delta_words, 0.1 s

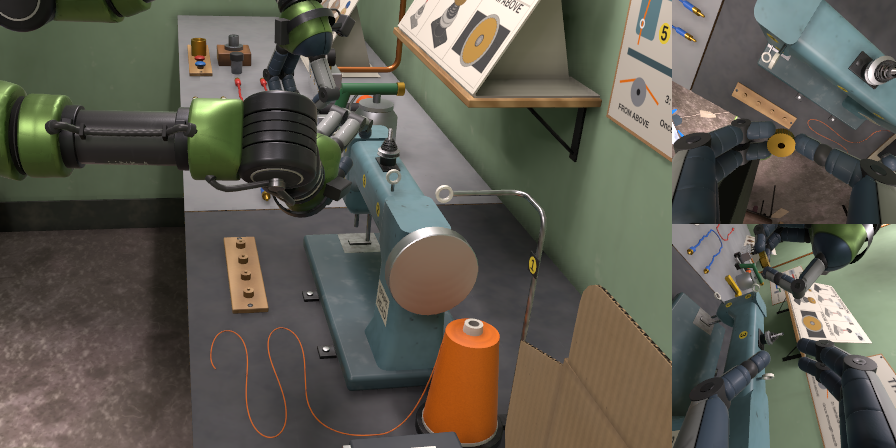R 35 351 938, 40 5 92, 21 -98 -4, 29, tips 0 -24 145, 12 23 146, -12 23 146. L -28 360 1077, 0 100 0, 61 0 -79, 18, tips 0 18 129, 12 -17 130, -12 -18 131. Base. Camera 618, 2 44 90, 100 -5 0

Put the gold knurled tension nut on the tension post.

R right 0 open 1t500500500i500500500m500500500 L right 42 up 32 near 15 cw 1 close 15t500497498i500502499m500505498 B500500500
